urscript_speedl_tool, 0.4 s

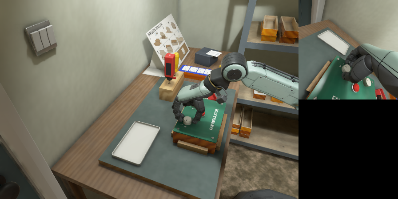R 119 536 588, 0 100 0, -91 0 42, 34, tips 20 30 149, 31 82 150, 8 83 150, -14 51 69. Base. Camera 649, -3 60 80, 100 6 0

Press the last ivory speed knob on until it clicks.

speedl(in_tool([0.000, -0.003, -0.018, 0.00, 0.00, 0.00]), a=5)
rq_move(175)
set_thumb([-0.002, 0.003, 0.000])
set_index([0.000, 0.000, 0.000])
set_middle([0.000, 0.000, 0.000])
set_ring([0.003, -0.004, 0.018])
set_base([0.000, 0.000, 0.000])
